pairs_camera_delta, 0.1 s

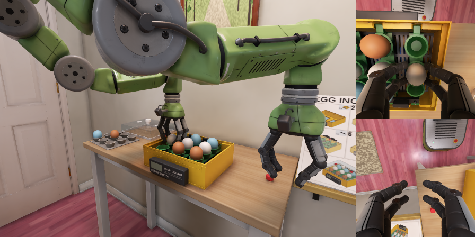R 236 115 385, 0 98 21, -73 -14 67, 31, tips 18 -24 147, 18 23 147, -18 24 147, -18 -24 147. L -21 83 708, 0 98 21, -79 -13 60, 32, tips 18 25 146, 18 -23 146, -18 -23 146, -18 24 146. Base. Camera 320, 0 -98 -21

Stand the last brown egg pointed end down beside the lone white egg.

R: position x=+0 y=+0 z=+0 grip=+1 thumb thumb_x=+0 thumb_y=+0 thumb_z=+0 index index_x=+0 index_y=+0 index_z=+0 middle middle_x=+0 middle_y=-1 middle_z=+0 ring ring_x=+0 ring_y=+1 ring_z=+0 | L: position x=+0 y=-6 z=-1 rotation rx=+0.1 ry=+0.1 rz=+0.0 grip=+4 thumb thumb_x=+0 thumb_y=+1 thumb_z=+0 index index_x=+0 index_y=-3 index_z=+1 middle middle_x=+0 middle_y=-3 middle_z=+0 ring ring_x=+0 ring_y=+2 ring_z=+0 | base forward=+0 left=+0 turn_left=+0.0
